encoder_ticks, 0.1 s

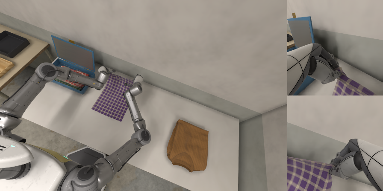R joints 52 36 -49 78 26 -45 64, 862 -161 969, 30 30 -90, 95 -7 30, 0, tips 17 42 135, 26 53 135, 7 55 137, -11 51 132. L joints 93 26 -115 75 53 -68 157, 843 89 956, 43 -14 -89, -49 -86 -10, 0, tips 18 -46 133, 25 -58 135, 7 -53 136, -11 -51 131. Torso joints 755. Base. Camera 200 -358 1982, 48 6 -87, 36 -92 14
2645,2453,1495,2932,2345,1541,2779,0,17,42,135,26,53,135,7,55,137,-11,51,132,3102,2339,743,2905,2655,1276,3840,0,18,-46,133,25,-58,135,7,-53,136,-11,-51,131,755,0,0,2048

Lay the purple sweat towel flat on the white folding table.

2613,2464,1492,2970,2285,1538,2823,1,20,65,125,21,40,130,6,44,132,-11,51,132,3092,2353,765,2926,2672,1280,3867,0,19,-63,126,23,-49,132,6,-47,132,-11,-51,131,754,0,0,2048
